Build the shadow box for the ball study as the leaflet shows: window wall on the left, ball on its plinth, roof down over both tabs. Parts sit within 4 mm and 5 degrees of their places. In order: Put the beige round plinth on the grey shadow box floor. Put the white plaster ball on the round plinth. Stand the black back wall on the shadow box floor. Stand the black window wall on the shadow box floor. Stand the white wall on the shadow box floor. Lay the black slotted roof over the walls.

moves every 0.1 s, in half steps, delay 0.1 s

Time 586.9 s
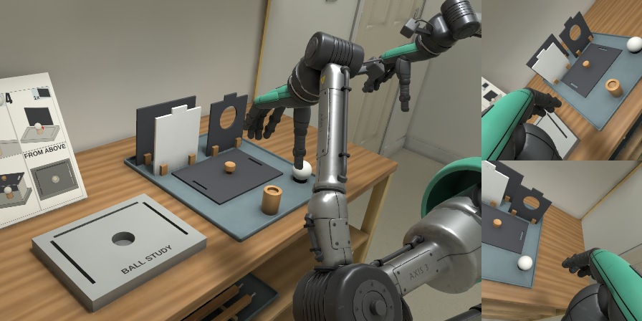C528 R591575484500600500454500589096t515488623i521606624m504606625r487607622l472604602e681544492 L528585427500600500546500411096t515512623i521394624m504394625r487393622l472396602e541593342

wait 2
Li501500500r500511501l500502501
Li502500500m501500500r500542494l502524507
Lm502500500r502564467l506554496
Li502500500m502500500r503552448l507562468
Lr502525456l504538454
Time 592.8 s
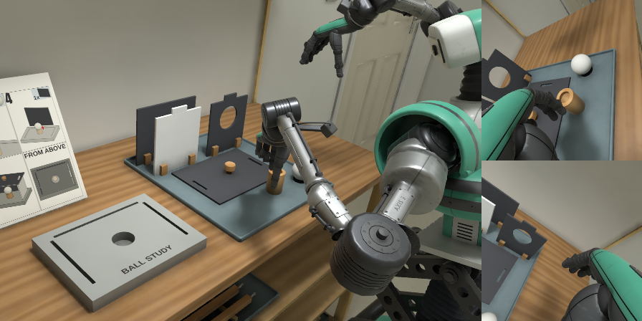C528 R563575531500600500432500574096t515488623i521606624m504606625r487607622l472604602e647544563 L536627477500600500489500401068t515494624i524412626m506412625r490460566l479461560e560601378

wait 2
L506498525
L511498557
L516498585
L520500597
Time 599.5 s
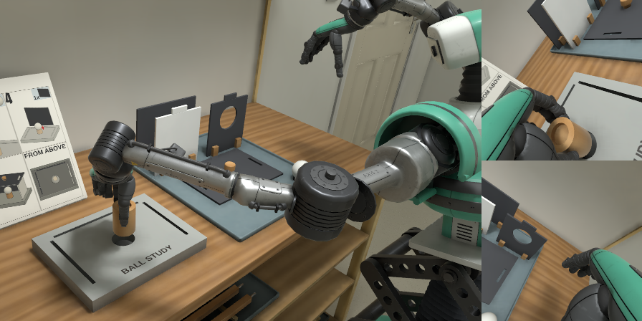C528 R563575531500600500432500574096t515488623i521606624m504606625r487607622l472604602e647544563 L459631430503600501527500404037t516480624i524428625m506430625r490457556l478458551e542589392

L500498500
L500500500
L500506500
L500510500
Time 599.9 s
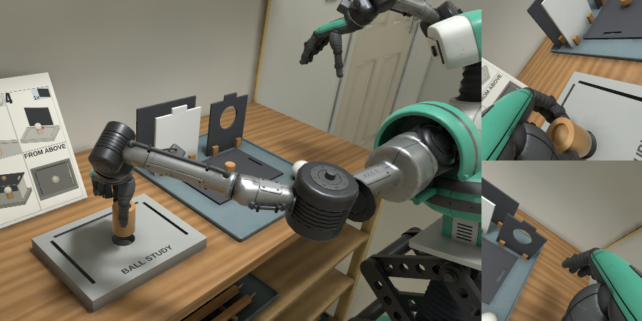C528 R563575531500600500432500574096t515488623i521606624m504606625r487607622l472604602e647544563 L459631430503600500527500404037t516481624i524428625m506430625r490457556l478458551e542589392

L500510500
L499510502
L499510502
L500510500
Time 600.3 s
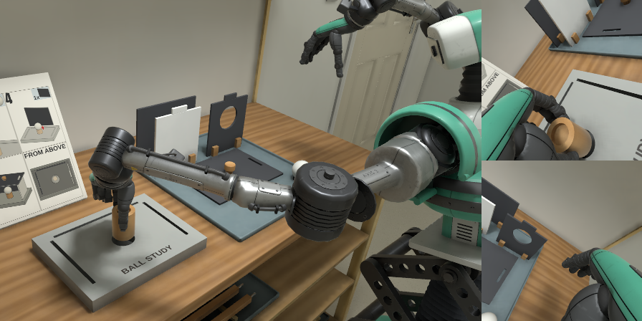C528 R563575531500600500432500574096t515488623i521606624m504606625r487607622l472604602e647544563 L458633430503600500527500404037t516481624i524428625m506430625r490457556l478458551e542589392

L498510499
L500512500
L500510500
L501510498
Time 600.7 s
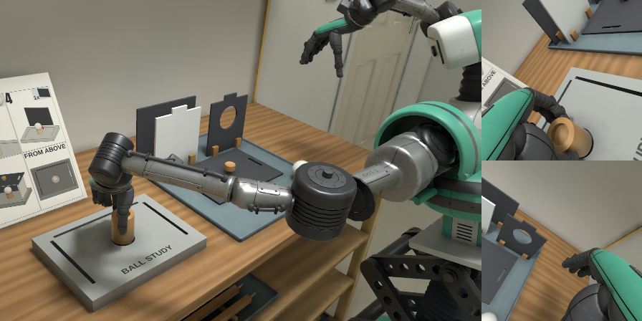C528 R563575531500600500432500574096t515488623i521606624m504606625r487607622l472604602e647544563 L458636430503600500527500404037t516481624i524428625m506430625r490457556l478458551e541589393

L500510500
L500512500
L502512501
L503510499
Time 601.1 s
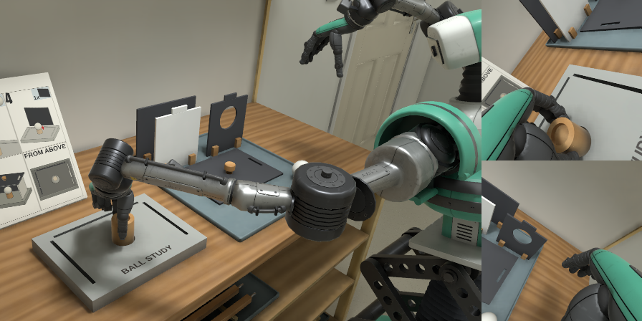C528 R563575531500600500432500574096t515488623i521606624m504606625r487607622l472604602e647544563 L458639430503600500527500404037t516481624i524428625m506430625r490457556l478458551e541590393

L501510498
L500510500
L500510500
L500508500
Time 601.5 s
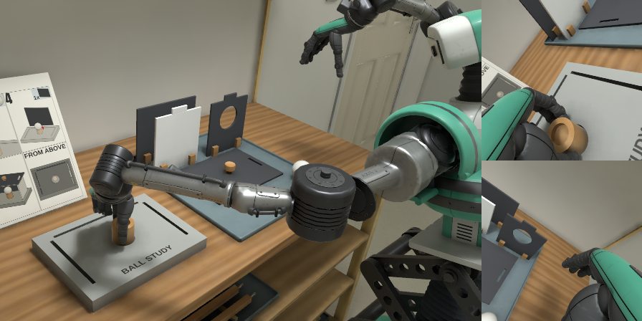C528 R563575531500600500432500574096t515488623i521606624m504606625r487607622l472604602e647544563 L458641430503600500527500404037t516481624i524428625m506430625r490457556l478458551e541590393

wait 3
Lt501487498i499507499m500506499
L500500500t500499500i500501500m500501500
Lt500501500i500499500m500499500
L500494500t500501500i500498500m500498500
L500472500t500501500i500498500m500498500
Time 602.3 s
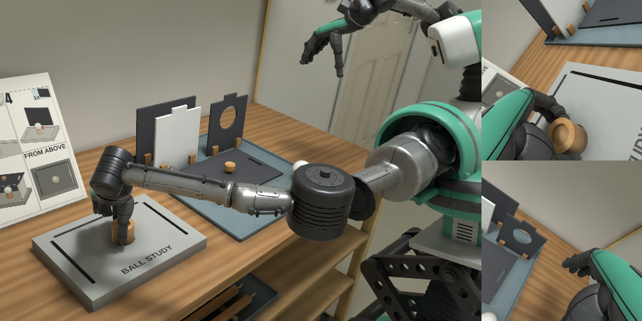C528 R563575531500600500432500574096t515488623i521606624m504606625r487607622l472604602e647544563 L458641430503600500527500404039t516483625i524428626m506429625r490457556l478458551e541590393

L505448504502500501500t500502500i500497500m500497500
L525438520502504501500t500507500i500493500m500492500r500501502l500501501
L546442538502508501500t500511500i500488500m500486500r500502506l501502505
L567462556502512501500t500514500i500484500m500483500r500501504l500501503
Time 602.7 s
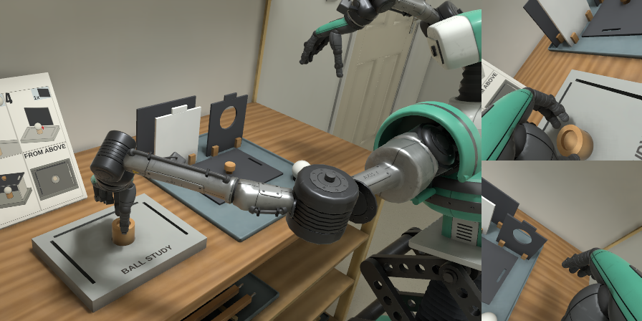C528 R563575531500600500432500574096t515488623i521606624m504606625r487607622l472604602e647544563 L461631433502600501525501403050t515487625i524422626m506423625r490458557l478458551e544592390

L581482570503512499500m500487500r500503504l501502505e532528471
L588496575503512499500r500502504l500500503e531524473
L590500575503512499500e530520477
L590502575504512499500l500500502e523520483
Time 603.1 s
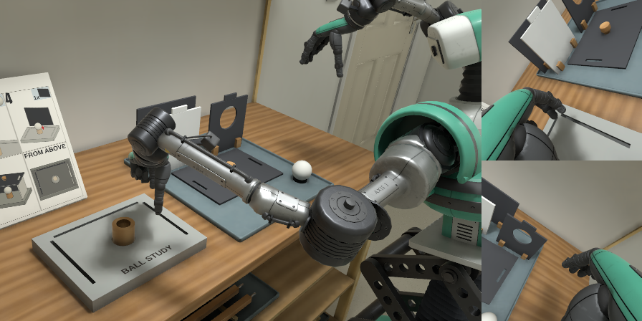C528 R563575531500600500432500574096t515488623i521606624m504606625r487607622l472604602e647544563 L475628445502600502518502402076t515499625i524408626m506408625r490461562l478460556e549596385

L589500577504512499500r500500502e520514486
L589504577503512499500
L589502577503512499500r500499501l501500501
L588504575504510499500r500499501
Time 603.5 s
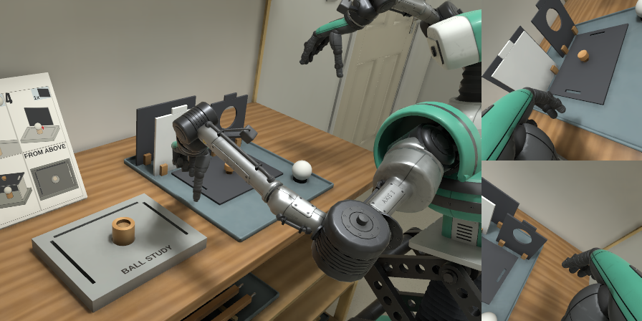C528 R563575531500600500432500574096t515488623i521606624m504606625r487607622l472604602e647544563 L494628462501600503509503400077t515499625i524408626m506407625r490461565l478460558e553599382

L588502575504510499500
L588502575503510499500l500501501e492490504
L588502575503512499500e487486506
L590504575504512499500e480480514
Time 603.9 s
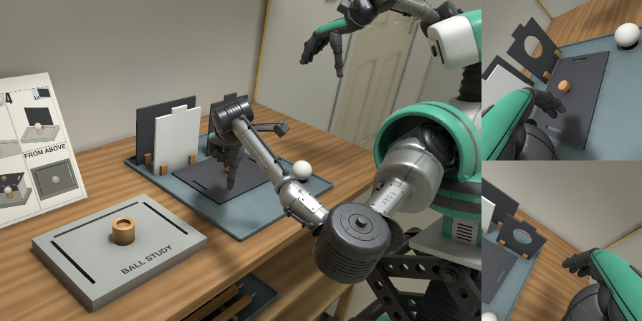C528 R563575531500600500432500574096t515488623i521606624m504606625r487607622l472604602e647544563 L512628477501600505502505400077t515499625i524408626m506407625r490460566l479460559e553599382

L587502576504510499500
L588502575503510499500
L588500575504512499500
L588502575504512499500
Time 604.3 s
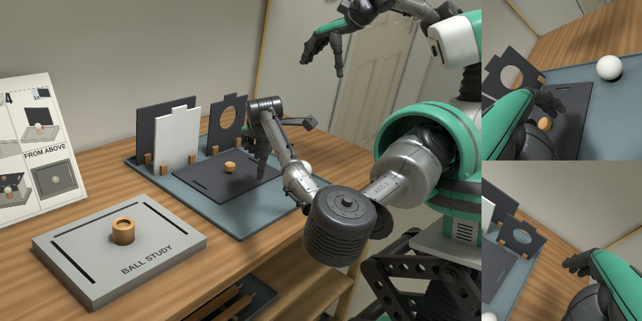C528 R563575531500600500432500574096t515488623i521606624m504606625r487607622l472604602e647544563 L531629493502600506494506400077t515499625i524408626m506407625r490460566l478461560e547595387

L588502575504512499500
L588500575504512501500
L584500573504512501500
L569500561504512499500
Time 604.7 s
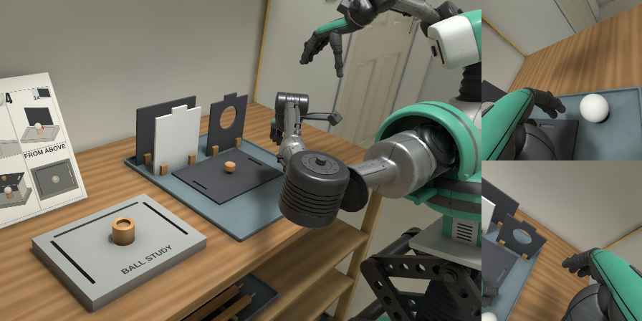C528 R563575531500600500432500574096t515488623i521606624m504606625r487607622l472604602e647544563 L550629509502600508485509402077t515499625i524408626m506407625r490460566l478461560e537585398

L552500544504512499500e474470559
L527498525
hold
hold
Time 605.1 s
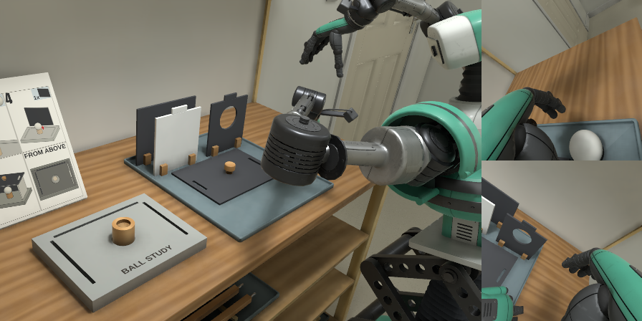C528 R563575531500600500432500574096t515488623i521606624m504606625r487607622l472604602e647544563 L561629519502599510477510403077t515499625i524408626m506407625r490460566l478461560e531577410

hold
hold
hold
L501520498500502500500t500496500i500504500m500505500
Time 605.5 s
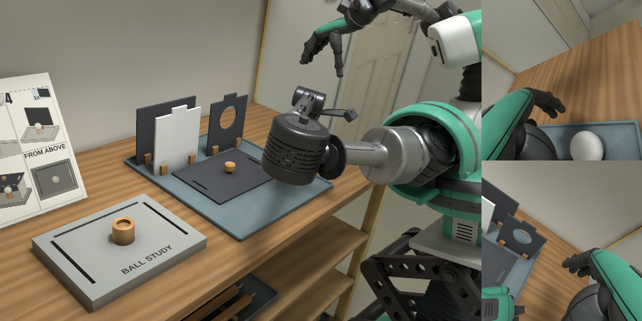C528 R563575531500600500432500574096t515488623i521606624m504606625r487607622l472604602e647544563 L561629519502599510478511403077t515499625i524408626m506407625r490460566l478461560e531577410

L501540496
L501552496m500505500
L501550496t499496500i500504500m500505500
L501546498i500504500m500505500
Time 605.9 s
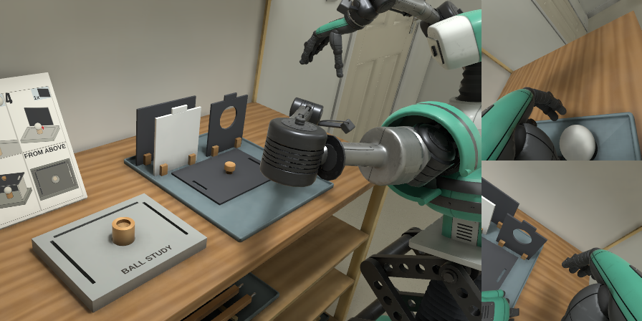C528 R563575531500600500432500574096t515488623i521606624m504606625r487607622l472604602e647544563 L561638519503599510477511403069t516496625i524411626m506413625r490460566l478461560e531579411

L500540500t500497500i500504500m500505500
L500524500t500497500i500504500m500505500e497494509
Lt500497500i500504500m500505500e499492502
Lt500496500i500504500m500505500
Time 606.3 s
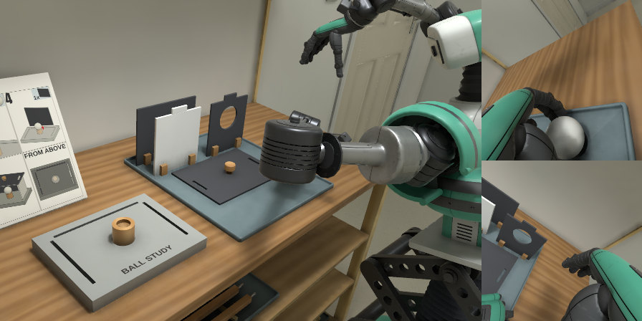C528 R563575531500600500432500574096t515488623i521606624m504606625r487607622l472604602e647544563 L561645519503599510477511403059t515492625i524417626m506419625r490460566l478461560e530579412

Li500505500m500505500
Lt500496500i500505500m500505500
Lt500496500i500505500m500500499
Lt500496500i500506500m500499500
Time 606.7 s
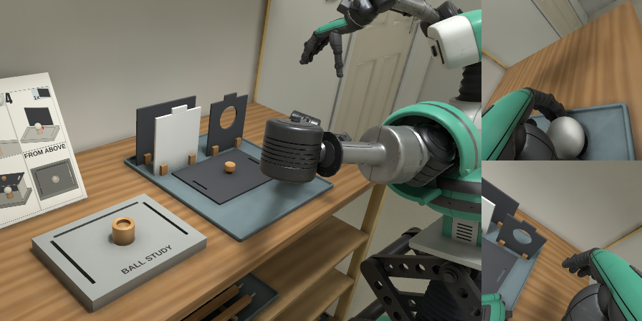C528 R563575531500600500432500574096t515488623i521606624m504606625r487607622l472604602e647544563 L561644519503599510477511403051t515489625i524422626m506423626r490460566l478461560e530579412

Lt500498500i500502500m500503500
Lt501490499i499505499m500507499r500500498l501499498
Lt502482497i499509498m500510497r500500497
Lt502479497i499510498m500510497l501500497
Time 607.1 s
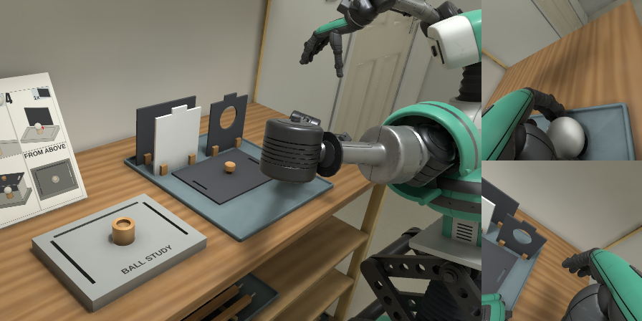C528 R563575531500600500432500574096t515488623i521606624m504606625r487607622l472604602e647544563 L561644519503599510477511403048t515487625i524424625m506424625r490460564l479460558e530579412

Lt501478496i499512498m500511497r500500497l501500497
L500496500r500500497
L500490500r500500497l500500498
L500472500r500500497l500500498
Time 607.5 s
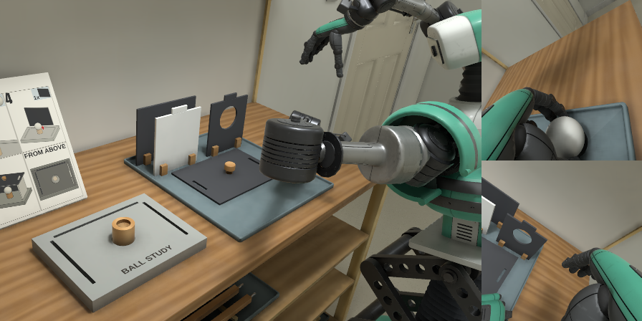C528 R563575531500600500432500574096t515488623i521606624m504606625r487607622l472604602e647544563 L561644519503599510477511403047t515487624i524424625m506425625r490460561l479460556e530579412

L502454501
L502448501r500499497l500499498
L500452500
L500470500
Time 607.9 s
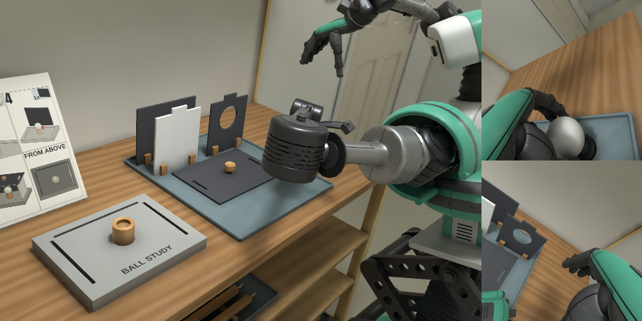C528 R563575531500600500432500574096t515488623i521606624m504606625r487607622l472604602e647544563 L561635519503599511477511403047t515487624i524424625m506425625r490460558l479460553e531577411

Lt502479497r499499499l500499498
hold
hold
Lr500499499l500499499
L497500497
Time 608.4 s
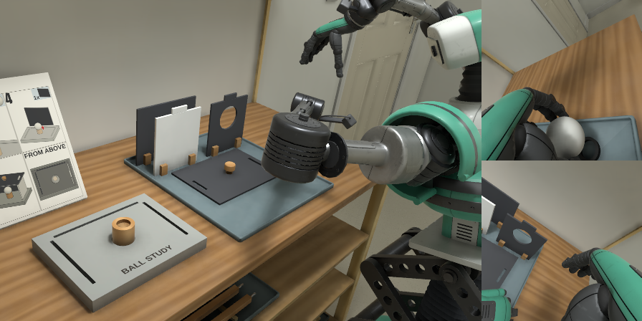C528 R563575531500600500432500574096t515488623i521606624m504606625r487607622l472604602e647544563 L561633519503599510477511403047t515487624i524425625m506425625r490459557l478459551e532576410

L484498486500492500500
L465496468500484500500
L444494450500478500500
L428494435499474502500
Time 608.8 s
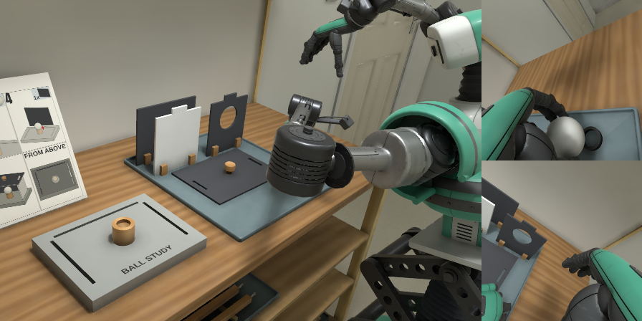C528 R563575531500600500432500574096t515488623i521606624m504606625r487607622l472604602e647544563 L556633514502599511484511402047t515487624i524425625m506425625r490458556l478458551e533579405

L419494430499474502500
L417494429498476499500e558564434
L417494429498476499500e558554447
L417494429497476501500e554546458
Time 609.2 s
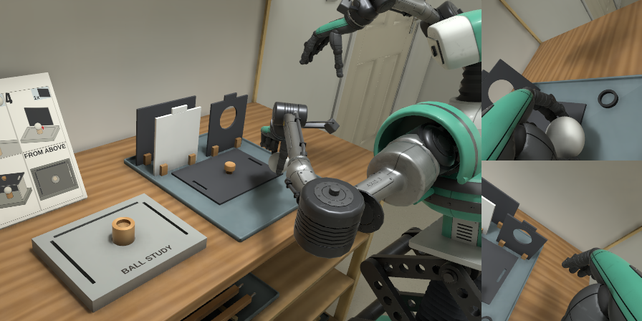C528 R563575531500600500432500574096t515488623i521606624m504606625r487607622l472604602e647544563 L539632500500599511502511401047t515487624i524425625m506425625r490458556l478458551e545594389

L419492430499478502500e552542463
L418492428499478502500e546534472
L418494428497478501500e537526480
L417494429498478499500e528520487
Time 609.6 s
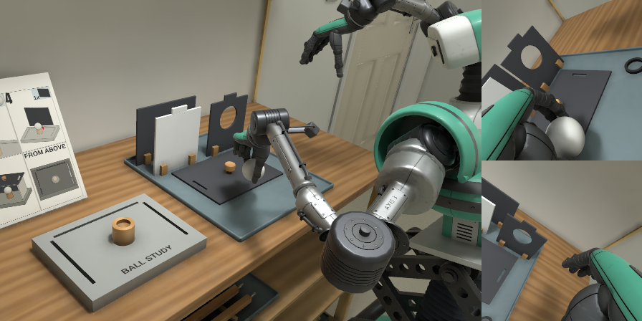C528 R563575531500600500432500574096t515488623i521606624m504606625r487607622l472604602e647544563 L522631485498599511519511402047t515487624i524425625m506425625r490458556l478458551e556603381

L416494431500478500500e522518491
L417492429499478502500e518510492
L419492430497478501500
L419492430499478502500
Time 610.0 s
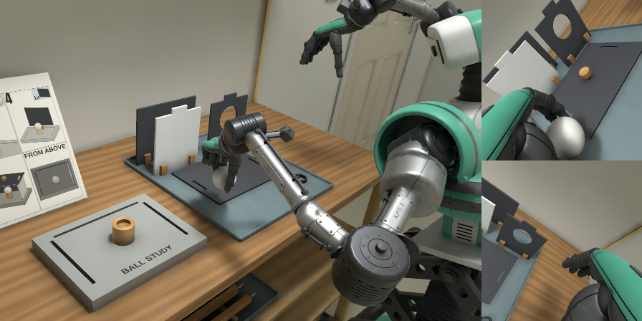C528 R563575531500600500432500574096t515488623i521606624m504606625r487607622l472604602e647544563 L504630470496599510534511407047t515487624i524425625m506425625r490458556l478458551e562607379

L419492430499478502500
L419494430500478500500
L419492430500478500500e490490503
L419492430499476502500e489486502
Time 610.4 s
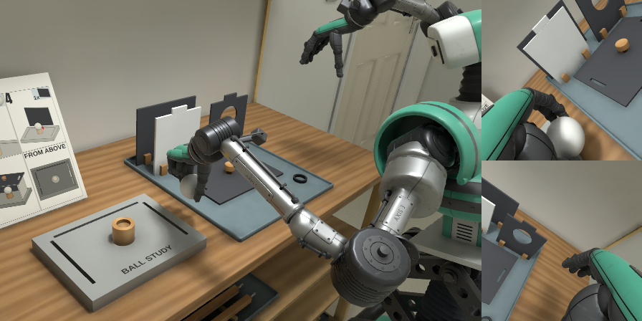C528 R563575531500600500432500574096t515488623i521606624m504606625r487607622l472604602e647544563 L487629455495599510549511413047t515487624i524425625m506425625r490458556l478458551e562608379

L418492432497476501500e485488505
L418494432497474501500e479488510
L418492432499472502500e480480508
L426494435499472502500
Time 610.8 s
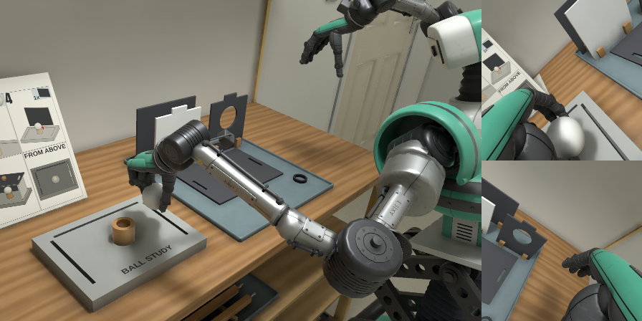C528 R562575531500600500432500574096t515488623i521606624m504606625r487607622l472604602e647544563 L470627440494599508564510423047t515487624i524425625m506425625r490458556l478458551e558605380

L444494450499476502500
L464494470499480502500
L483496488499488502500
hold
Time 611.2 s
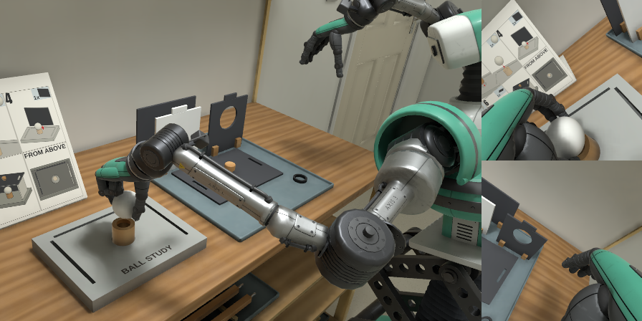C528 R562575531500600500432500574096t515488623i521606624m504606625r487607622l472604602e647544563 L459627431492599507575511435047t515487624i524425625m506425625r490458556l478458551e555602382

L500498500
hold
L500500500
L498510499
L496520499
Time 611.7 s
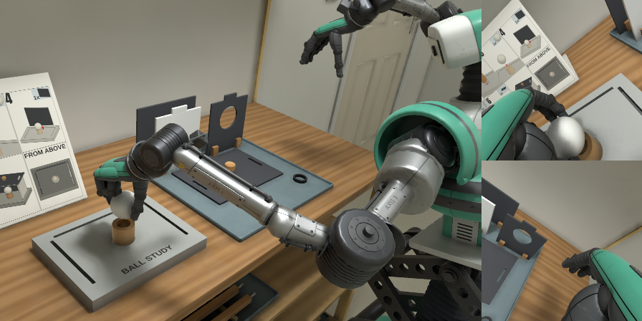C528 R563575531500600500432500574096t515488623i521606624m504606625r487607622l472604602e647544563 L459627431492599507575511435047t515487624i524425625m506425625r490458556l478458551e555602382

L496520499
L498514499
L500510500
L502510501
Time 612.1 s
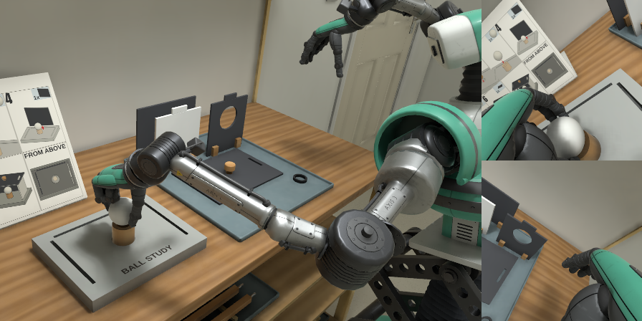C528 R562575531500600500432500574096t515488623i521606624m504606625r487607622l472604602e647544563 L458631430492599507575511435047t515487624i524425625m506425625r490458556l478458551e555603382

hold
hold
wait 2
Lt501483498i499508499m500507499r500499500
L500498500t500494500i499503500m500503500
